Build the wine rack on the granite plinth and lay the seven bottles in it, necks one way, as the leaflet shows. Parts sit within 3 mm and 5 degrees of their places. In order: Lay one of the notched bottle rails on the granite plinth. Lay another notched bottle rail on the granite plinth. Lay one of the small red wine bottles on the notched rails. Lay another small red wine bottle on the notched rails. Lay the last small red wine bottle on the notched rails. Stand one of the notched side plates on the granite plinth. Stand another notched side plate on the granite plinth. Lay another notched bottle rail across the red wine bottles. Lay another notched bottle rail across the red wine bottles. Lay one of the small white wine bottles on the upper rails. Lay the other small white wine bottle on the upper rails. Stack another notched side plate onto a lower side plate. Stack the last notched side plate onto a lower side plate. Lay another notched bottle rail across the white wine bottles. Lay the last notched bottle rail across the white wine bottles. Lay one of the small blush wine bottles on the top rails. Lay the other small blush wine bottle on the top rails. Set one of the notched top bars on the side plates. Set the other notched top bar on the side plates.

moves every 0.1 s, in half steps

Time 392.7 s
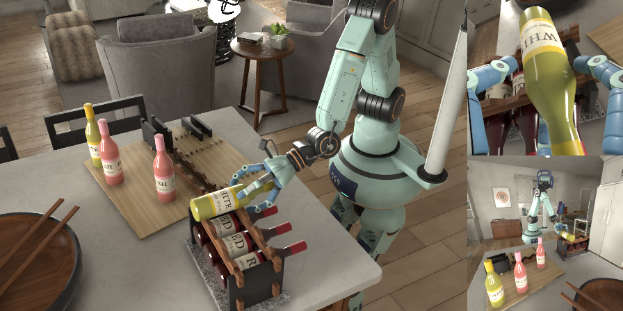C537 R502690461416541464504570571074t500455647i539523646m461523647e584592523

R507494503501500497500t500494500i505503500m495503500
R520482508503500493500
R532470514505500487500
R539464517508500483500t500498500i502501500
R539464517508500483500
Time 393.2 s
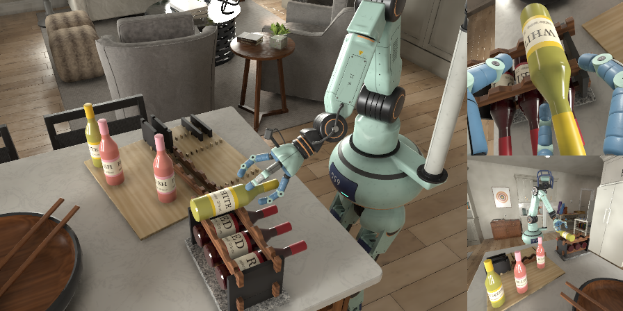C537 R508685464420549466510567574085t500450647i544526646m456525647e591588531

R533470513506500484500
R523470513500504486500
R509464520491510487500
R494464526481516486500
R475470527477520484500
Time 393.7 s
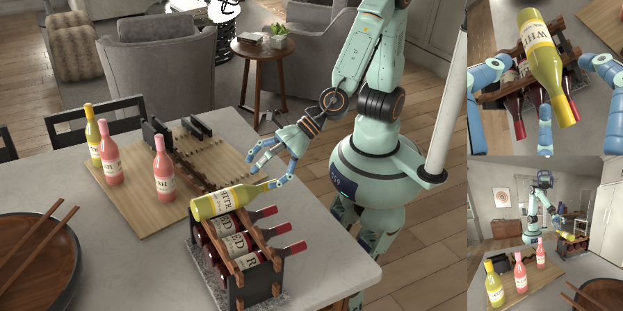C537 R512675470426559468526570567085t500449647i544526647m456526647e600583543

R463478523477524484500
R459482521475524485500
R458484520477524487500
R456484521477524487500
R455486519475524485500
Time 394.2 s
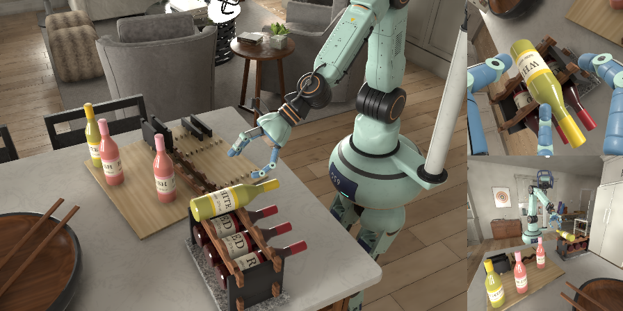C537 R500670475427562470548577542085t500449647i544526647m456526647e599583545

R454486517477524487500
R452486518477524487500
R452488518477524487500
R452488518477524487500
R451488517477524487500
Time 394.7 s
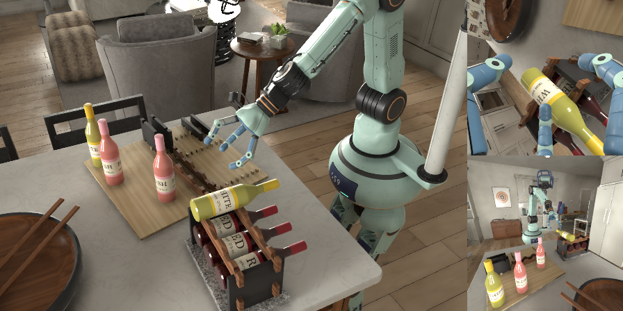C537 R487667480429565472565575512085t500449647i544526647m456526647e594584543

R451488517477524487500
R451488517477526487500
R451488517479526488500
R451488517479526488500
R452490518478524489500
